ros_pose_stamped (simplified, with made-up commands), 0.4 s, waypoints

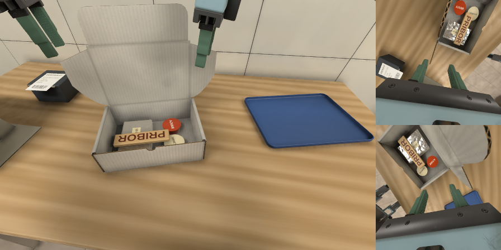R 588 -113 1046, 6 11 -99, 91 -42 1, 54. L 645 200 1065, 1 -12 -99, -100 -10 0, 50. Base. Head -10 45. Camera 227 -14 1200, 70 -12 -71, -17 -98 0
right_pose: {position: {x: 0.5881, y: -0.1134, z: 1.0456}, orientation: {x: -0.840, y: -0.538, z: -0.056, w: 0.032}}
right_gripper: {position: 0.0542}
left_pose: {position: {x: 0.6449, y: 0.2002, z: 1.0650}, orientation: {x: 0.739, y: -0.671, z: 0.047, w: 0.042}}
left_gripper: {position: 0.0499}
base: {forward: 0.0000, left: 0.0000, turn_left: 0.000}
head: {pan: -0.176, tilt: 0.785}

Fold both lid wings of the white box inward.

right_pose: {position: {x: 0.6300, y: -0.1504, z: 1.0652}, orientation: {x: -0.775, y: -0.629, z: -0.048, w: 0.035}}
left_pose: {position: {x: 0.6595, y: 0.2016, z: 1.0620}, orientation: {x: 0.699, y: -0.712, z: 0.046, w: 0.038}}
base: {forward: 0.0001, left: 0.0001, turn_left: 0.000}
